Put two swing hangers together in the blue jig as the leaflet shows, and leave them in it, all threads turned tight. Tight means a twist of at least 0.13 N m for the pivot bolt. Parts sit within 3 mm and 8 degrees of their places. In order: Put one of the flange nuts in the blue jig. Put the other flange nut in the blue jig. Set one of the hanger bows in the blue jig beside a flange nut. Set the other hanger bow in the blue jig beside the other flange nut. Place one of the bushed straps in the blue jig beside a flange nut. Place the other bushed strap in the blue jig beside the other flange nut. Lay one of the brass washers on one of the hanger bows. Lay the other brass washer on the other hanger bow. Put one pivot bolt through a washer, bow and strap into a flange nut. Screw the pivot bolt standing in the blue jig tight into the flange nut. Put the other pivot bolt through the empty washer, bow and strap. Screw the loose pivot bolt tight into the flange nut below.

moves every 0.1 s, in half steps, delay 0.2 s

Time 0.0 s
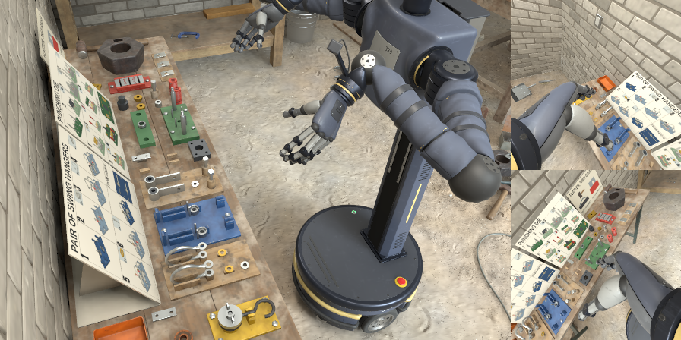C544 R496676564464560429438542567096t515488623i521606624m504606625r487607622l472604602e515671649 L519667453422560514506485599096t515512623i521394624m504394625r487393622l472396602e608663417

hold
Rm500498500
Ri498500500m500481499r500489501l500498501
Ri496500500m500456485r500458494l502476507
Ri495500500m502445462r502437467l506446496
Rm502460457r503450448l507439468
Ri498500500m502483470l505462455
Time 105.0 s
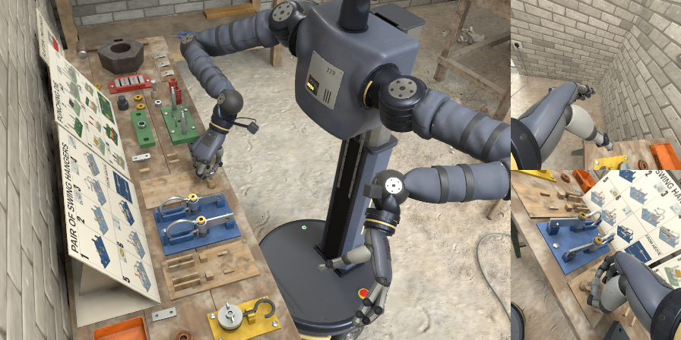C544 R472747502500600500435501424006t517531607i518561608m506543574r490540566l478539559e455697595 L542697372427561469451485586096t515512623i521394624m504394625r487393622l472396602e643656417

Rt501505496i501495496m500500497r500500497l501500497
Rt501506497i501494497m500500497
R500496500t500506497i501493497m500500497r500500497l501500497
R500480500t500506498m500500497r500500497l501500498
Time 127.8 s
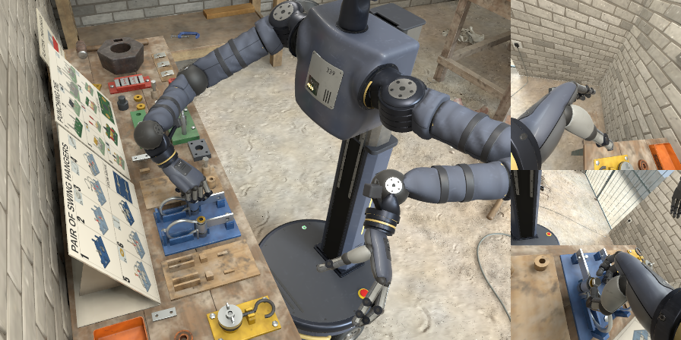C544 R462743475500600501591500459014t517527607i517567608m507544574r490541566l479539560e456703557 L542697372427561469451485586096t515512623i521394624m504394625r487393622l472396602e643657417

R498500501500506500500i501495500
R500500500500516500500t500501500i501495500
R500500500498530501500t500498499i500499499
R500500503498556501500t500501498i500498498m500500499r500500499l500500499
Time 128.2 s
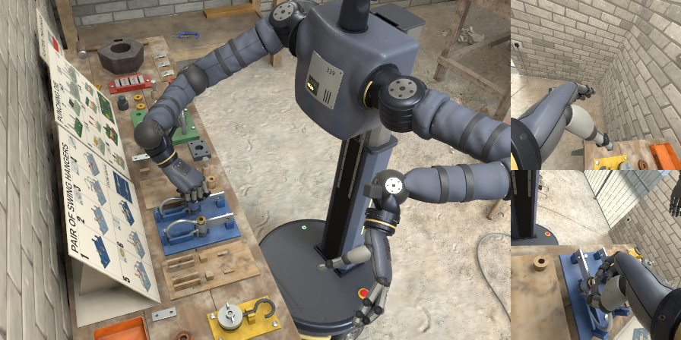C544 R461743475500600501590500456006t518531607i518562608m507544574r490541566l479539560e456703557 L542697372427561469451485586096t515512623i521394624m504394625r487393622l472396602e643657417

R497500502500580500500t501505497i501495497m500500497r500500497l500500497
R497500502499590498500t501507497i501494497l501500497
R500500503497592500500m500500497r500500497
R501500502498592501500t501507498i501492497m500500497r500500497l501501498
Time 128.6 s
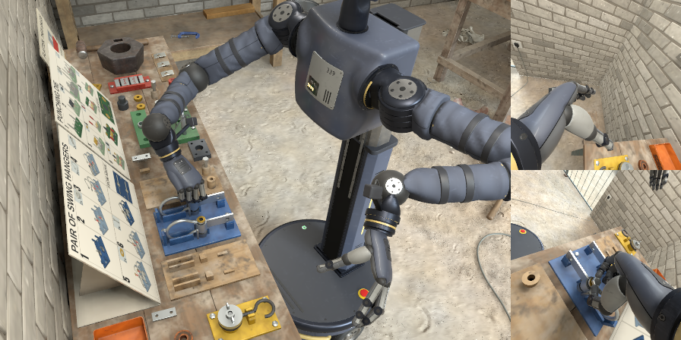C544 R461743475499600501566501425006t517531606i518560607m507544572r490541564l479539558e456706567 L542697372427561469451484586096t515512623i521394624m504394625r487393622l472396602e643657417

R501498502500592500500m500500497l500500498
R501500502500592500500m500500497r500500497l500500498
R498500501500592500500m500500497l500500498
R498500501500592500500m500500497r500501497l500501498
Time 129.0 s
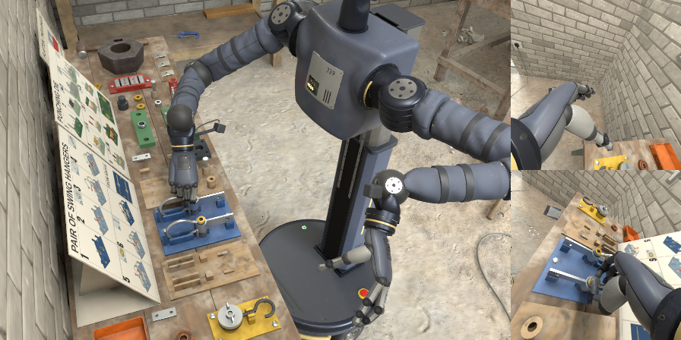C544 R461743475500600500505500400004t518532606i518560608m507544568r490540561l479540555e459710577 L542697372427561469451484586096t515512623i521394624m504394625r487393622l472396602e643656417

R501500502500586500500
R501500502500556500500m500501497l500501498
R500500500501522502500r500501498
hold
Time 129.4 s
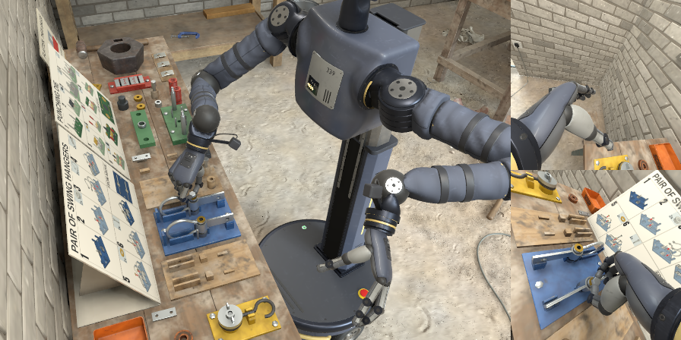C544 R461743476500600500443500418004t518532606i518560608m507544565r490541558l479540553e465718573 L542697373427561469451485586096t515512623i521394624m504394625r487393622l472396602e643657417

hold
R500500500500498500500t500505497i501494497r499501500l500501500
R500500500500494500500t500502499i500498499r499500500l500501500
R500500500502482499500t500499500i500501500r500499500l500499500
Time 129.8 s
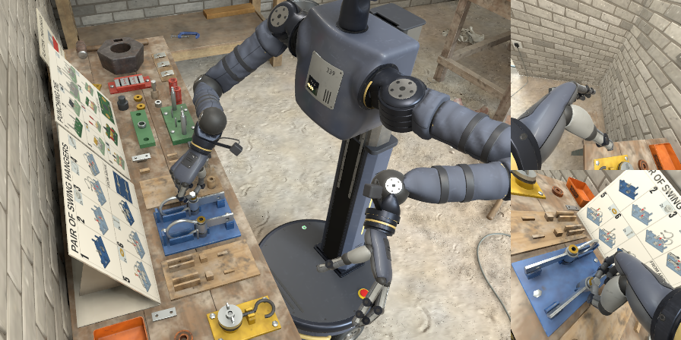C544 R461743476500600500435500424005t518532606i518560608m507545563r490542556l478541551e466719571 L542697373427561469451485586096t515512623i521394624m504394625r487393622l472396602e643657417

R500500500502464499500t500497501i500502500r501499500l500499500
R498502501500432500500t500496502i500503500
R499502498500406500500t500495501i500504500
R499500498499396498500t499497499i499505499m500499505r500498502l500500503
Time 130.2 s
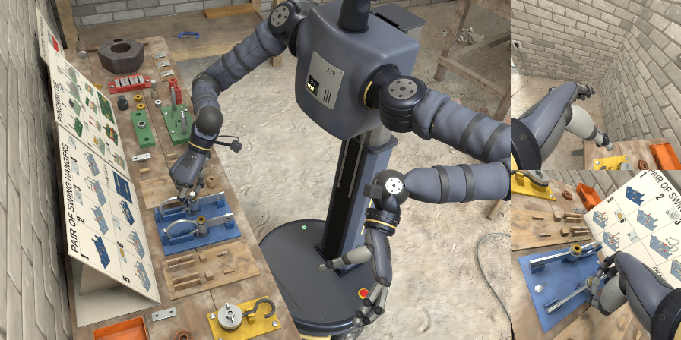C544 R461743476500600501446500416007t518531607i518561608m507545563r490541556l478541551e465718573 L542697372427561469451484586096t515512623i521394624m504394625r487393622l472396602e643657417

R500498497499394498500m500499506r499499506l501499503
R500498497499394498500m500500506r499499505l501499506
R502498496500394497500m499500506
R502500499500392497500m499500505r500501504l500499504
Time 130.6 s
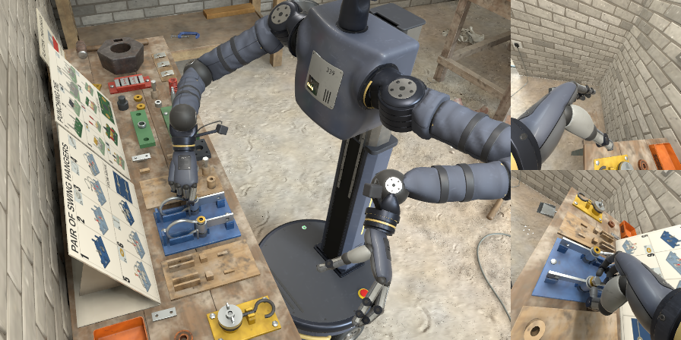C544 R461743475499600501526501403014t517527607i517567607m507544568r490540560l478540554e457707574 L542696373427561469451485586096t515512623i521394624m504394625r487393622l472396602e643657417

R504500499500390497500l500500502
R504498499500390500500m500500502r500501503
R504498499500392500500r500500502
R503498500502424499500
